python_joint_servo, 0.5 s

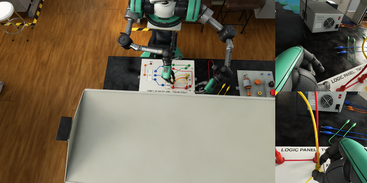R joints 84 12 -78 95 30 -79 107, 575 130 69, 16 45 -88, 95 -30 2, 4, tips 18 33 124, 17 59 126, 6 45 62, -10 42 56, -22 42 51. L joints 66 62 -45 78 114 -56 9, 629 291 112, -6 -74 -67, -100 8 0, 12, tips 15 -27 124, 16 -66 125, 6 -44 74, -10 -40 66, -21 -39 60. Torso joints 167. Base. Camera 1227 91 1396, -37 -14 -92, -17 98 -8
right.servo_j([1.468, 0.210, -1.361, 1.656, 0.521, -1.378, 1.869])
right.gripper.move(0.004)
right.move_thumb(0.018, 0.033, 0.124)
right.move_index(0.017, 0.059, 0.126)
right.move_middle(0.006, 0.045, 0.062)
right.move_ring(-0.010, 0.042, 0.056)
right.move_little(-0.022, 0.042, 0.051)
left.servo_j([1.150, 1.083, -0.780, 1.354, 1.986, -0.980, 0.157])
left.gripper.move(0.012)
left.move_thumb(0.015, -0.027, 0.124)
left.move_index(0.016, -0.066, 0.125)
left.move_middle(0.006, -0.044, 0.074)
left.move_ring(-0.010, -0.040, 0.066)
left.move_little(-0.021, -0.039, 0.060)
torso.move(0.167)
base.move(0.000, 0.000, 0.000)

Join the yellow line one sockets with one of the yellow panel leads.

right.servo_j([1.467, 0.211, -1.361, 1.656, 0.521, -1.378, 1.869])
right.gripper.move(0.009)
right.move_thumb(0.016, 0.029, 0.124)
right.move_index(0.014, 0.064, 0.124)
right.move_middle(0.006, 0.042, 0.070)
right.move_ring(-0.010, 0.040, 0.064)
right.move_little(-0.021, 0.039, 0.058)
left.servo_j([1.149, 1.082, -0.780, 1.353, 1.986, -0.980, 0.156])
left.move_thumb(0.015, -0.028, 0.124)
left.move_index(0.015, -0.067, 0.125)
left.move_ring(-0.010, -0.041, 0.065)
left.move_little(-0.021, -0.039, 0.059)
